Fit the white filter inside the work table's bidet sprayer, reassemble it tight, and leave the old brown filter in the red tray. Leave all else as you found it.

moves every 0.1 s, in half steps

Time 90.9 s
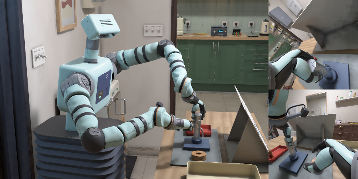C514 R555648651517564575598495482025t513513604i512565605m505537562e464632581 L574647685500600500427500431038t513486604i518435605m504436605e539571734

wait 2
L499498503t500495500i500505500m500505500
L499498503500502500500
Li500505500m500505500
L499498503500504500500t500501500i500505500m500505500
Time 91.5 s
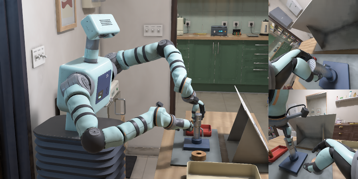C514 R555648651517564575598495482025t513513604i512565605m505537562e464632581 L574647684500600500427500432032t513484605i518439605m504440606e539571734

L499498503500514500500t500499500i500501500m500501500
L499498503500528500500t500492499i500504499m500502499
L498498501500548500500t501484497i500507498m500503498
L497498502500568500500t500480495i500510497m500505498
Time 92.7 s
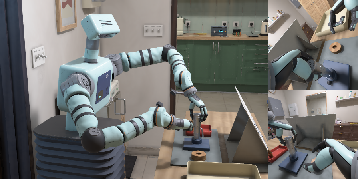C514 R555648651517564575598495482025t513513604i512565605m505537562e464632581 L574647684500600501431499573028t515482604i517441605m503441605e545583772

L501498506498592501500t498483495m501507498
L501498506498590501500
L501498506498590501500
L503498505498590501500t497483496i500512497
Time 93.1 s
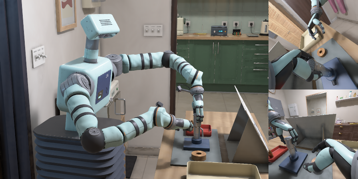C514 R555648651517564575598495482025t513513604i512565605m505537562e464632581 L574647685500600501493499600028t515481604i518440605m503441605e546593774

L502496503498584501500
L500498504499572503500
L500498504501554502500
L502498503500538500500
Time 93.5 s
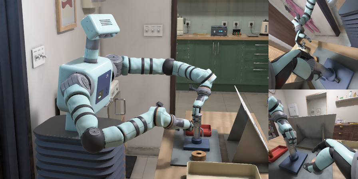C514 R555648651517564575598495482025t513513604i512565605m505537562e464632581 L574647685500600501545500589028t514481604i518440605m503440605e547600765

L502498503500520500500
L500496504500506500500
hold
L501498502
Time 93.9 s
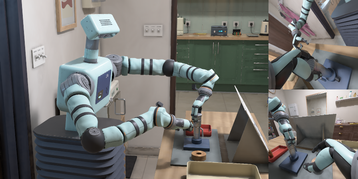C514 R555648651517564575598495482025t513513604i512565605m505537562e464632581 L574647685500600500553500585028t514481604i518440605m504440605e547601763

L499498503500500500500
hold
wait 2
L501496502500498500500t498486497i499510498m500507498
L501498502500494500500t499494499i500504499m500503499
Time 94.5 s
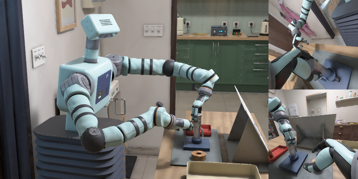C514 R555648651517564575598495482025t513513604i512565605m505537562e464632581 L574647685500600500553500585028t513481604i518441605m503440605e547601763

L501498502500488500500t500501500i500499500m500499500
L502498503500480500500
L501498502500460500500t500502500i500498500m500498500
L501496502500440500500t500502500i500498500m500498500
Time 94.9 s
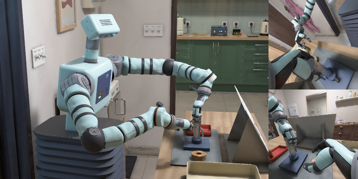C514 R555648651517564575598495482025t513513604i512565605m505537562e464632581 L574647685500600501537499593032t513483605i519438605m503438606e547600767

L499496503500422500500t500503500i500497500m500497500
L497496502500410500500
L496496500499406498500e492432521
L496496500499406498500
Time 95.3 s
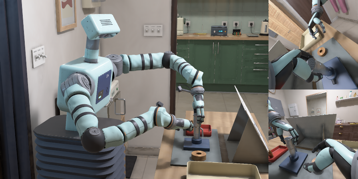C514 R555648652517564575598495482025t513513604i512565605m505537562e464632581 L574647685500600502474499597038t513486605i519435605m503435606e545590775

L497496499498408501500i499501500
L499496498499408498500
L500496500499406498500i499500500
L500496500499406498500
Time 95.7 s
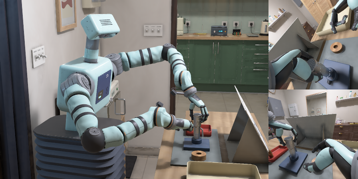C514 R555648651517564575598495482025t513513604i512565605m505537562e464632581 L574647685499600500418499557038t513486605i518436605m503435606e545581769

L498496501502406499500
L498496501503406498500
L498496501503406498500e487468400
L498496501502408499500
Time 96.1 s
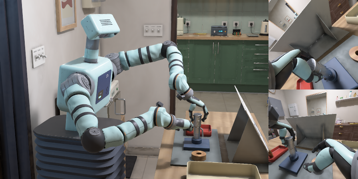C514 R555648652517564575598495482025t513513604i512565605m505537562e464632581 L574647685499600500401499490038t513486605i518435605m503435606e544574752

L498496501502416499500
L497496502502428499500
L497496502502446499500
L497496502503462501500
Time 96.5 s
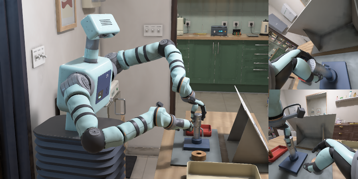C514 R555648651517564575598495482025t513513604i512565605m505537562e464632581 L575647685500600500420500440038t513486605i518435605m503435606e540571737

L497496502503480501500
L498496504
hold
hold
Lt500497500i500503500m500504500
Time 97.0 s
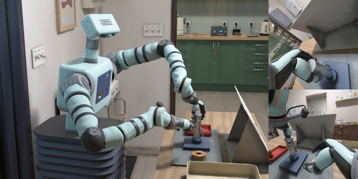C514 R555648651517564575598495482025t513513604i512565605m505537562e464632581 L574647685500600501426501433038t513486605i518435605m503435606e539571734

Lt500495500i500505500m500506500
hold
L499498503500504500500t499500500i500505500m500506500
L499498503500516500500t500501500i500501500
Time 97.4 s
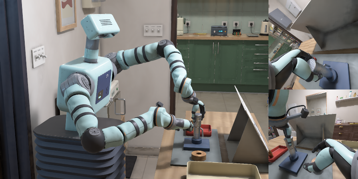C514 R555648651517564575598495482025t513513604i512565605m505537562e464632581 L574647685500600501425501434032t513484605i518439605m503440606e539571734

L499498503497530499500t500493499i500504499m500503499
L498498501498548501500t501485497i500507498m500503498
L497498499500566500500
L498496501500578500500t500486497i500507499m500505498
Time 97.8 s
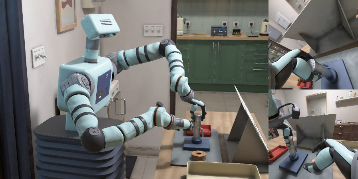C514 R555648651517564575598495482025t513513604i512565605m505537562e464632581 L574647684500600501407500464029t513483604i518441605m503441605e542572743

L499496503498586501500t500486497i499508498
L498498504498590501500t501484496i499509498m501507498
L498496504498590501500t501482496i499510498
L498496504498592501500i500511497
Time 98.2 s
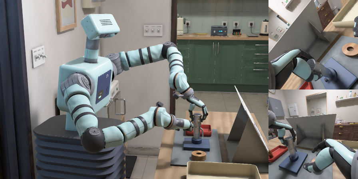C514 R555648651517564575598495482025t513513604i512565605m505537562e464632581 L574647684500600501405500530028t514482604i518441605m503441605e545578762

L498498504498592501500
L498498504498590501500
L498498504498590501500
L499498506498590501500
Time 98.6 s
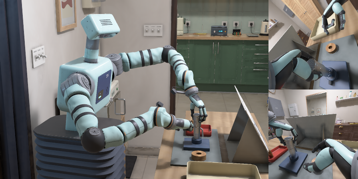C514 R555648651517564575598495482025t513513604i512565605m505537562e464632581 L574647684500600501446499584028t514482604i519441605m503441605e545585774

L500498504498590501500
L500498504499590503500
L499498503499590503500
L499498503499582503500t498484496m501508498
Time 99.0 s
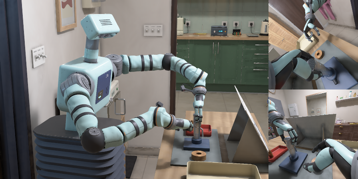C514 R555648651517564575598495482025t513513604i512565605m505537562e464632581 L574647685501600501512499599028t515481604i519440605m503441606e546596772

L498498504499570503500
L498498504498554501500
L498496504498538501500
L498496504501520502500
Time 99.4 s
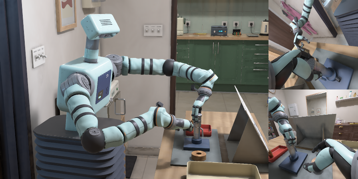C514 R555648651517564575598495482025t513513604i512565605m505537562e464632581 L574647685500600499551500586028t514481604i519440605m504440606e547601764

hold
hold
L499496503500498500500t499488497i499510498m500507498
L499498503500494500500t500496499i499503499m500502499
